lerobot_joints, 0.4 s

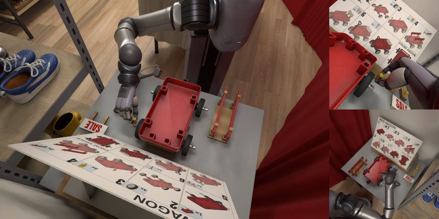R joints 140 117 57 125 60 62 -138, 435 -396 103, 34 12 -93, 88 -41 26, 2, tips 13 28 104, 13 49 105, 6 37 53, -9 36 47. Torso joints 651. Base. Camera 732 -312 653, -51 3 -86, 6 100 0
{"j1.pos": 139.6, "j2.pos": 116.6, "j3.pos": 57.2, "j4.pos": 124.7, "j5.pos": 59.6, "j6.pos": 62.1, "j7.pos": -138.3, "grip.pos": 3, "thumb_x.pos": 13.2, "thumb_y.pos": 27.9, "thumb_z.pos": 104.5, "index_x.pos": 13.3, "index_y.pos": 48.6, "index_z.pos": 105.3, "middle_x.pos": 5.5, "middle_y.pos": 37.0, "middle_z.pos": 53.2, "ring_x.pos": -8.7, "ring_y.pos": 35.7, "ring_z.pos": 47.4, "t1.pos": 650.9, "forward.pos": 0.0, "left.pos": 0.0, "turn_left.pos": 0.0}

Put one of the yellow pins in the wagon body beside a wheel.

{"j1.pos": 138.9, "j2.pos": 117.5, "j3.pos": 55.8, "j4.pos": 124.8, "j5.pos": 58.3, "j6.pos": 60.3, "j7.pos": -138.3, "grip.pos": 0, "thumb_x.pos": 13.8, "thumb_y.pos": 39.8, "thumb_z.pos": 100.5, "index_x.pos": 15.0, "index_y.pos": 37.7, "index_z.pos": 101.5, "middle_x.pos": 5.5, "middle_y.pos": 36.9, "middle_z.pos": 53.0, "ring_x.pos": -8.7, "ring_y.pos": 35.8, "ring_z.pos": 47.3, "t1.pos": 650.4, "forward.pos": 0.1, "left.pos": 0.1, "turn_left.pos": 0.0}
